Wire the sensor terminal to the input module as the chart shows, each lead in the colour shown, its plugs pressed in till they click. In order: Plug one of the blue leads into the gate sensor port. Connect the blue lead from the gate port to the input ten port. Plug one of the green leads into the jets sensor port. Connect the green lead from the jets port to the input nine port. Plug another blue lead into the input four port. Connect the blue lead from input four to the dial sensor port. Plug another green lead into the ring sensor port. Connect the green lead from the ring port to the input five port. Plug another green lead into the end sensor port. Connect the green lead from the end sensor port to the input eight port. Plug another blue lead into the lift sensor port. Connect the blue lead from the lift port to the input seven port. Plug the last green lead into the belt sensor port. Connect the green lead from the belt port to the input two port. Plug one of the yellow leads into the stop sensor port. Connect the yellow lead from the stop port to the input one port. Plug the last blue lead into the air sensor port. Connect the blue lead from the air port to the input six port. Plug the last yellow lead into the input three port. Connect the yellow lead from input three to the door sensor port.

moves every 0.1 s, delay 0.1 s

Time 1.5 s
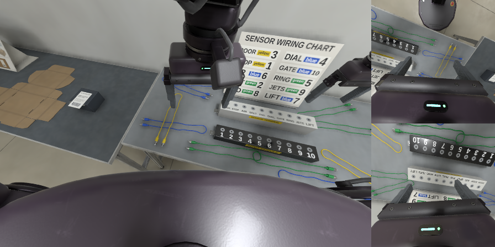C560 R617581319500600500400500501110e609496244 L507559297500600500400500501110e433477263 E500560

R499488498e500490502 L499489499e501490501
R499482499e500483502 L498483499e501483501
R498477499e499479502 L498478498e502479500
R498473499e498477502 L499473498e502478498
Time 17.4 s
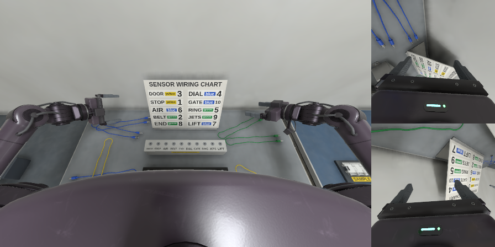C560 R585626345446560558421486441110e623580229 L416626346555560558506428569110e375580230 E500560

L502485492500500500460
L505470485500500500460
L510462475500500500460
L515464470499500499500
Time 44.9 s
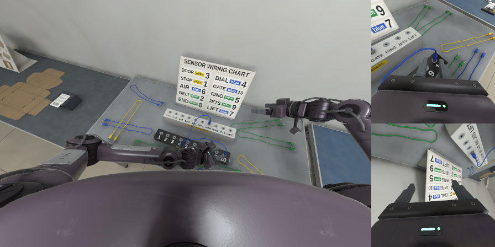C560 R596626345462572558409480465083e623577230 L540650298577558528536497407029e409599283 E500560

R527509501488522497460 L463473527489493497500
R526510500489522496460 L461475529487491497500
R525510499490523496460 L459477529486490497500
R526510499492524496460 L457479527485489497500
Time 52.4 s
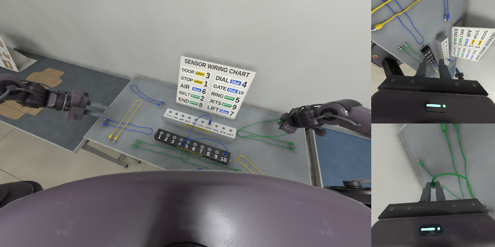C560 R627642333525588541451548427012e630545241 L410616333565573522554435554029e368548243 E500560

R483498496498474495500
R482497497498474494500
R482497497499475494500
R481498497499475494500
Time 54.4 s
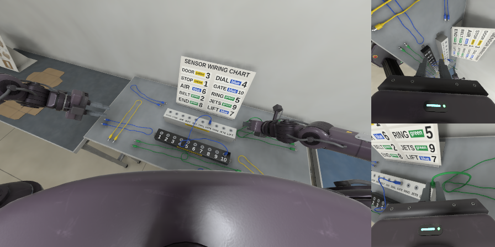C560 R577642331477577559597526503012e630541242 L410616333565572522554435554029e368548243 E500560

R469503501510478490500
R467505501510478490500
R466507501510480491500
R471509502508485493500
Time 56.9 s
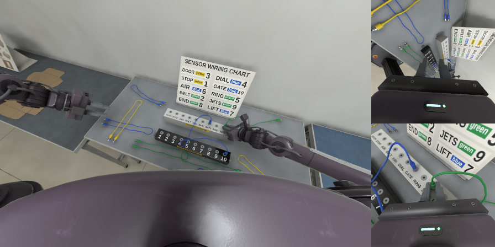C560 R555654334465569564587499549012e627572240 L411616334565572522554435554029e368548244 E500560

R501502498
R501501498
hold
hold
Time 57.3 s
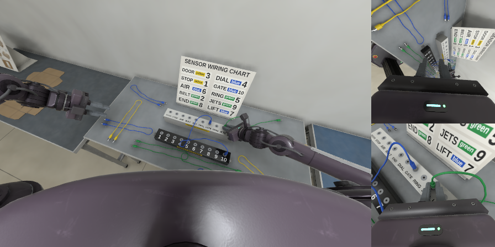C560 R555654333465570562587500549012e627572240 L411616333565572522554435554029e368548243 E500560

hold
R501501498499499500516
hold
hold
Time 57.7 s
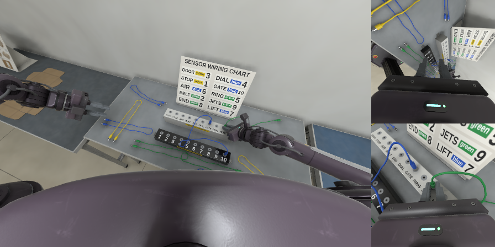C560 R555654333464570562587500550012e627572240 L411616333565572522554435554029e368548243 E500560

hold
hold
hold
R503492495
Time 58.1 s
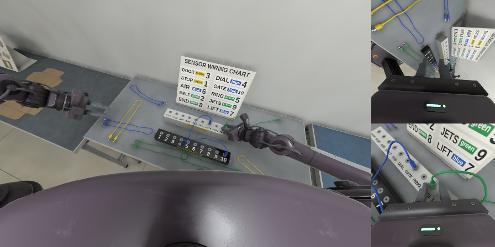C560 R555655333465571561587500550028e627572240 L411616333565572522554435554029e368548243 E500560

R508480487
R517471484
R527467489
R538471497
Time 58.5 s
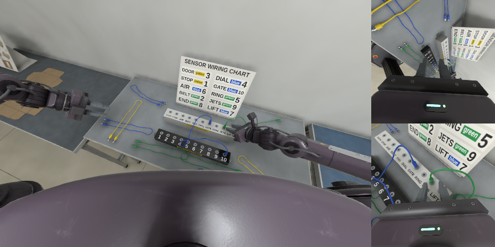C560 R560645328465571561587500550028e630558240 L411616333565572522554435554029e368548243 E500560

R548480505e497447503
R553488511499503501500e496466499
R553493513496509504500e496480501
R546497511493514507500e498490500
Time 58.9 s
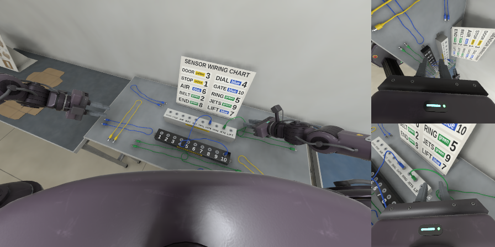C560 R581637331466571561589502546028e629534242 L411616333565572522554435554029e368548243 E500560

R536499509491519509500
R528500507490522509500
R522500506490522510500
R519500505491523510500
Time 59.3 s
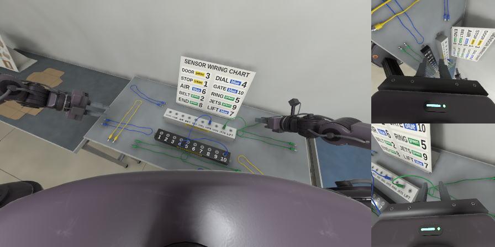C560 R596637336474576560596520517028e629531242 L410616333565573522554435554029e368548243 E500560

R518500505491524509500
R517501505492523509500
R516501504493523509500
R516501504493524509500
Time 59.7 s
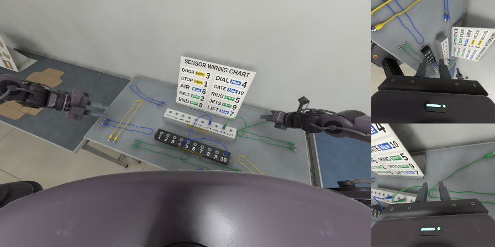C560 R604638338483580557592534479028e629534241 L410616333565573522554435554029e368548243 E500560

R515501503493525509500
R514501503494525509500
R514501503495525509500
R514502503496525508500
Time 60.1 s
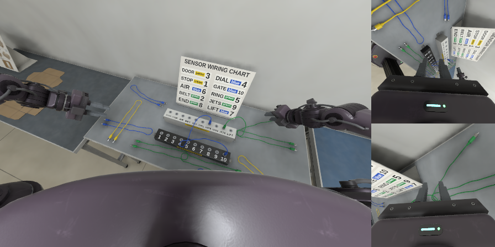C560 R612639341494584554568543440028e630539241 L410616333565573522554435554029e368548243 E500560

R513502503496525508500
R513501504497525508500
R513501503498525507500
R512502503498525507500
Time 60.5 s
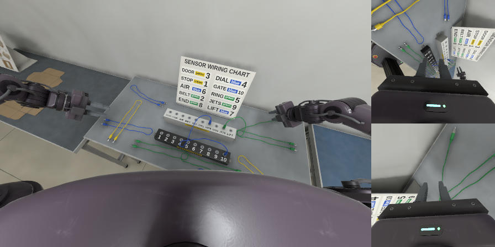C560 R617640343503587550534546418028e630546241 L410616333565573522554435554029e368548243 E500560

R512502503498525507500
R511502503499526507500
R511502503500526506500
R512502502501526506500
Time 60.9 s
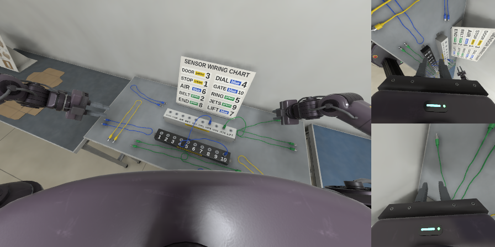C560 R622641344512588546499546411028e630553243 L410616333565573522554435554029e368548243 E500560

R512502502501526506500
R511502502501526505500
R510502503502526505500
R511503503503526505500
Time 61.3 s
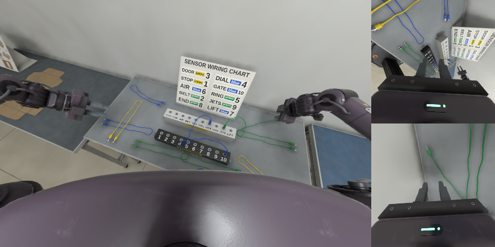C560 R627642346521589541461546420028e629562245 L410616333565573522554435554029e368548243 E500560

R511502503504526504500
R511502503505526504500
R510503502505526504500
R510503502505525504500
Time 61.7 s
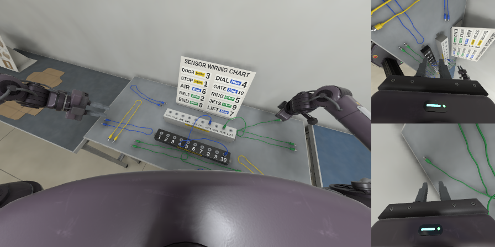C560 R632643348531588536430546446028e626570249 L410616333565573522554435554029e368548243 E500560

R510502503506525503500
R510503502506526502500
R510504502507526502500
R510504502508525502500
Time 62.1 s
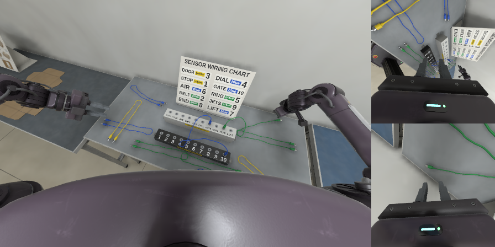C560 R636645349539587530413546482028e623577253 L410616333565573522554435554029e368548243 E500560

R510503503508525502500
R510503503509525501500
R510504502509525501500
R510504502510525500500
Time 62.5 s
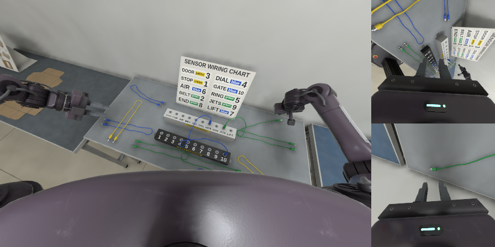C560 R642647351549584523414542528028e618585258 L410616333565573522554435554029e368548242 E500560

R509504503510524500500
R509504502511524500500
R509504502512524499500
R509506502512524498500
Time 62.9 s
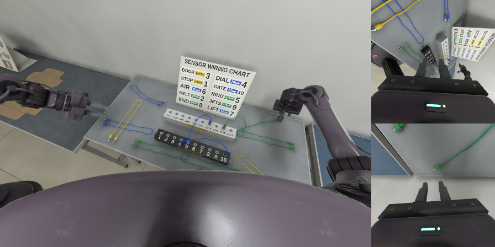C560 R645649352555581518428536560028e614588260 L410616333565573522554435554029e368548242 E500560

R509506502512523498500
R509506502513523498500
R509507503513523498500
R509508503514522497500
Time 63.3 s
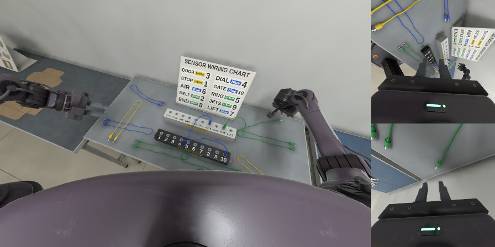C560 R649653354563577511457523587028e611592263 L410616333565573522554435554029e368548242 E500560

R509509502514522496500
R509513502514520496500
R508520502512517497500
R506518501509512498500
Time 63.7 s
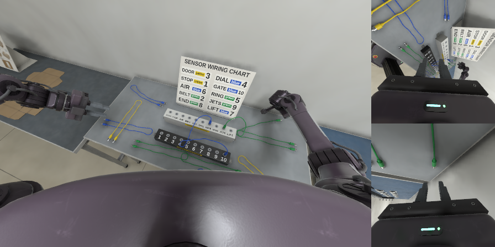C560 R654660356570572503492504600028e606593268 L410616333565573522554435554029e368547242 E500560

R502508500
hold
R500499498
hold
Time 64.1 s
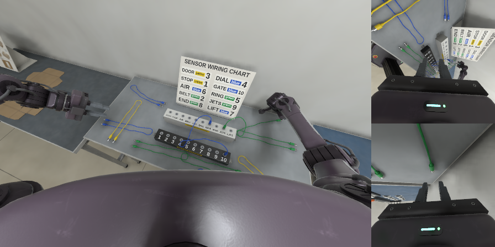C560 R654662356570571503496500600028e605594269 L410616333565573522554435554029e368547242 E500560

R500506499500499499496
R498518499500497499500
R497523499500497500500
R499522499500498500500
